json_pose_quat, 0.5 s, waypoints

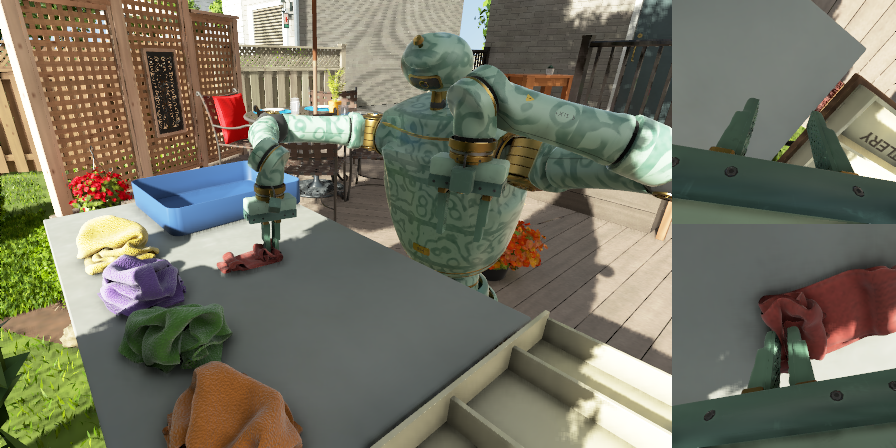R 580 -114 826, 3 -1 -100, 99 -17 3, 9. L 444 288 972, 0 0 -100, -35 94 0, 50. Base. Camera 975 620 1232, -58 -72 -39, -78 62 1
{"right": {"position": [0.580, -0.114, 0.826], "rotation": [0.015, 0.764, 0.645, 0.007], "gripper": 0.009}, "left": {"position": [0.444, 0.288, 0.972], "rotation": [0.000, 0.179, -0.984, 0.002], "gripper": 0.050}, "base": [0.000, 0.000, 0.000]}

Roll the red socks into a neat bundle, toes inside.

{"right": {"position": [0.542, -0.113, 0.831], "rotation": [0.001, 0.743, 0.670, -0.003], "gripper": 0.005}}
